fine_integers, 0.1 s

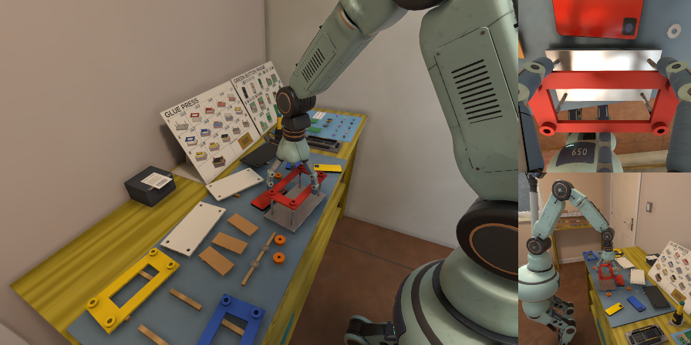R 390 -169 113, 1 0 -100, -63 -77 0, 131, tips 0 -71 148, 62 37 148, -66 39 147. Base. Camera 160 396 575, 43 -70 -58, -87 -49 -5
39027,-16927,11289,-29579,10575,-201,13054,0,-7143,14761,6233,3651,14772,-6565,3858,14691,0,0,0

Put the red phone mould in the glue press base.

39033,-16914,10759,-29575,10576,-191,11532,-100,-6863,14801,5638,3658,14851,-5473,3320,14989,-8,1,-1
